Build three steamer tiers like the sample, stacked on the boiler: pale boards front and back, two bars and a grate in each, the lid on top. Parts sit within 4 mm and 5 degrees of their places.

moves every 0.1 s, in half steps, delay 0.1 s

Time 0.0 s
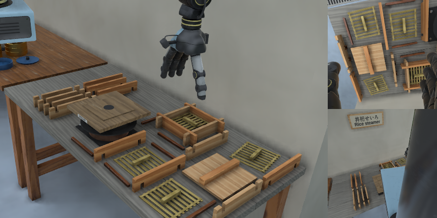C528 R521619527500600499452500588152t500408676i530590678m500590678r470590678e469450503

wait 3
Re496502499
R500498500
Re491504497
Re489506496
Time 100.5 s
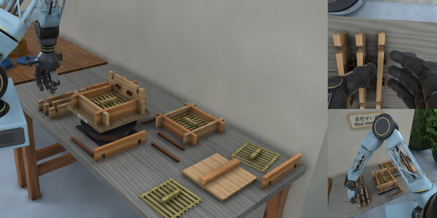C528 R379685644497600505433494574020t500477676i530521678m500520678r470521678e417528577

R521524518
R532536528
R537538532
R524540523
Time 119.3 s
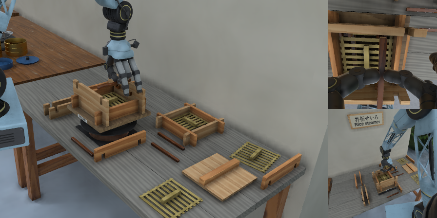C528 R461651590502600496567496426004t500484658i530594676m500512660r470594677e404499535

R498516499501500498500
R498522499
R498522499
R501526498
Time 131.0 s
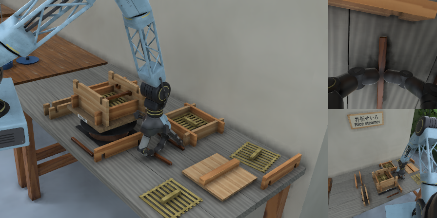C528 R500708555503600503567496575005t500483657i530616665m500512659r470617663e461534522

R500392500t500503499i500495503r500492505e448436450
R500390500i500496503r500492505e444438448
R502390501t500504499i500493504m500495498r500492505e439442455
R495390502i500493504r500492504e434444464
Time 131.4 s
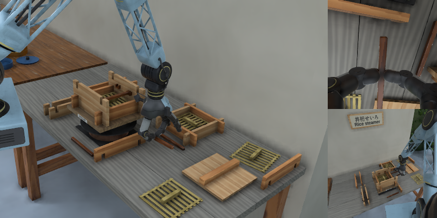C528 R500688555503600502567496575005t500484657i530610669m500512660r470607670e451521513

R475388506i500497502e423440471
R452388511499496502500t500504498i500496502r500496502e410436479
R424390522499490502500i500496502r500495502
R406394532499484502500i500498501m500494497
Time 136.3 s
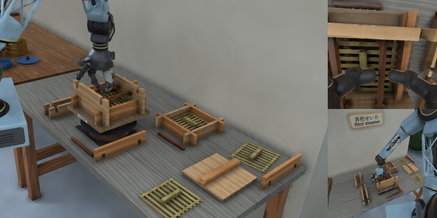C528 R442665601498600503433496574018t500478658i530621659m500520660r470621659e430508524

R500458500r500501499
R500460500
R500468500
R500478500
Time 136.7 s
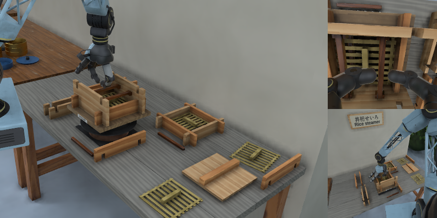C528 R442657601498600504433496574018t500478658i530625657m500520660r470622659e426505520

R500488500r500503497
Rr500503497
Rr500503497
Rr500503497
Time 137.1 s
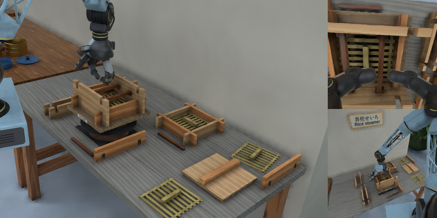C528 R442654601498600503433496574018t500478658i530624657m500520660r470618662e424504519

Rr500505496
Rt500492508i500496504m500507507r500501499
Rt500473519i500488510m500530518r500491506
Rt500447521i500476517m500549520r500479513
Rt500443512i500471517m500556511r500481511
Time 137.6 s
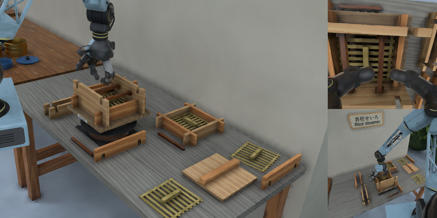C528 R442654601498600503433496574034t500471666i530621661m500528668r470616665e424504519

Rt500453501i500477512m500539502r500484507
Rt500473496i500488505
Rt500486496i500495501m500512497
hold
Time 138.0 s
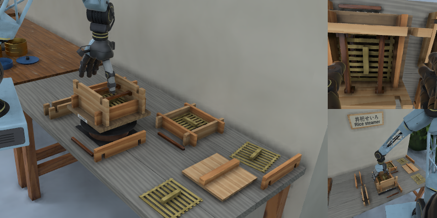C528 R442654601498600503433496574147t500413678i530592678m500583680r470590679e424504519

R500498500500502500500t500500499i500498500m500501499r500499499
R503486497498506499500t500504500i500495501m500495500r500495500
R506466494496514499500t500508500i500492500m500491500r500492500
R513434488493532495500t500510500i500490500m500490500r500490500
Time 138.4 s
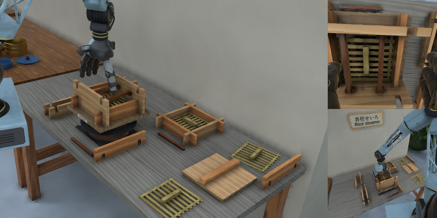C528 R442654601498600503434496575152t500409676i530589678m500588678r470589678e423504519

R521410484489550494500t500510499i500490499m500490499r500490499
R526406480486560493500t500509500i500490500m500489500r500490500
R529424478483564494500t500507500i500489500m500489500r500490500
R531456477482566496500t500506500i500489500m500489500r500489500
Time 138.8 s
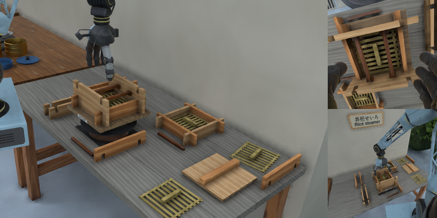C528 R445640598502600498455502589131t500420676i530577678m500575678r470576678e409497516

R533484478482568498500t500506500i500488500m500489500r500489500
R534500476481568500500t500507499i500489500m500489500r500489500e538518520
R534502476480566502500t500508499i500489500m500489500r500489500
R532500475482566504500t500509499i500489500m500488500r500488500
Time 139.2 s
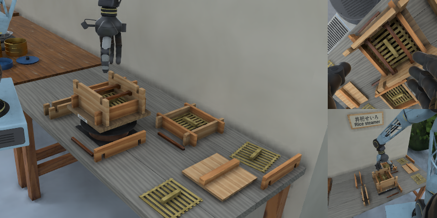C528 R452632593500599484507516598108t500429676i530562678m500560678r470562678e409498519

R532500475483566507500t500509500i500488500m500488500r500488500
R534502476484566509500t500510500i500488500m500488500r500488500
R535502474484566509500t500511500i500488500m500488500r500489500
R535502474485566512500t500511500i500488500m500488500r500488500
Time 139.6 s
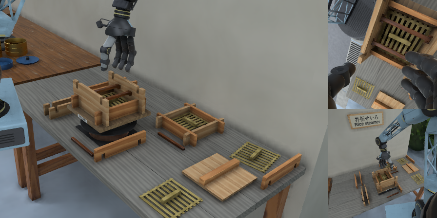C528 R459632587486596476550528582085t500438676i530548678m500546678r470548678e418502522

R535502474487566512500t500510500i500488500m500488500r500488500
R535502472491566514500t500510500i500488500m500488500r500488500
R536504470493566514500t500511500i500488500m500494500r500488500
R534514470494566517500t500512500i500495500m500494500r500495500
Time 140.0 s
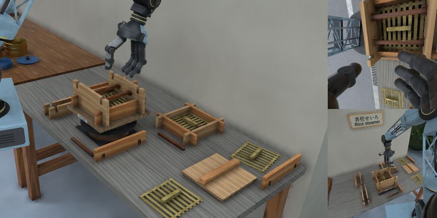C528 R465632582467592479579539547059t500450676i530534678m500532678r470535678e426506523

R534532470496566518500t500512500i500495500m500496500r500495500e553526476
R534564470498566518500t500512500r500497500
R533592467500568517500t500512500
R533610467502568518500t500502500i500498500m500498500r500498500
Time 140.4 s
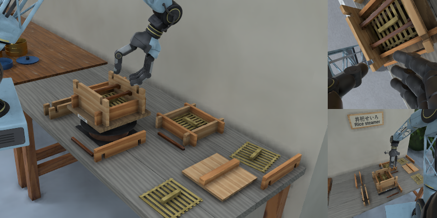C528 R471636577452587493586549511042t500461676i530528678m500527678r470528678e436511518

R533614467503568516500t500503499i500497499m500497499r500497499
R531616466505566515500t500502500i500499500m500500499r500499500
R529616466508566513500t500501500
R528610468511564512500t500504499i500499500m500499500r500499500
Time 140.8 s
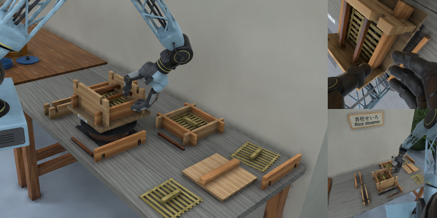C528 R478661571443579522573561468033t500468676i530524678m500524678r470525678e451522512

R526600469509560510500t500501500i500501500m500501501r500501500
R516572478507544505500m500501501
R508542488506526500500t500503500i500499500m500499500r500499500
R504516495503512499500t500505499i500497499m500498499r500497499
